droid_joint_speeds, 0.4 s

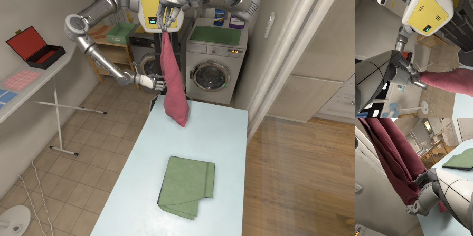R joints 82 44 -117 95 -129 -34 -78, 468 23 268, -56 76 -34, 81 59 0, 54, tips 13 16 134, 25 86 135, 6 86 135, -11 87 131. L joints 82 53 -36 101 136 -88 -73, 544 69 627, 18 -39 -90, 81 57 -9, 0, tips 18 -49 134, 27 -57 137, 5 -48 132, -11 -51 131. Torso joints 884. Base. Camera 1324 158 986, -60 -4 -80, -2 100 -4

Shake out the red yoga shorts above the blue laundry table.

[-0.42, 0.22, 0.43, 0.26, 0.47, 0.44, -0.65, 0.48, 0.000, 0.000, 0.000, 0.000, 0.000, 0.000, 0.000, 0.000, 0.000, 0.000, 0.000, 0.000, 0.00, 0.00, 0.00, 0.00, 0.00, 0.00, 0.00, 1.00, 0.000, 0.000, 0.000, 0.000, 0.000, 0.000, 0.000, 0.000, 0.000, 0.000, 0.000, 0.000, 0.000, 0.000, 0.000, 0.000]
